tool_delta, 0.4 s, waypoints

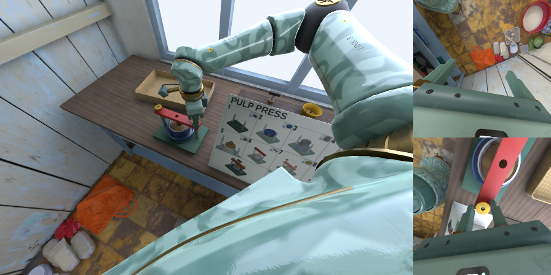R -43 406 329, 1 100 -1, -19 1 98, 35. L -599 226 -123, 0 100 0, -88 0 -47, 110. Base. Head -28 58. Camera 556, 0 85 53, 100 0 0

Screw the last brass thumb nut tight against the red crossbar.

R500500500501500583465 L500500500 B500500500 E501500
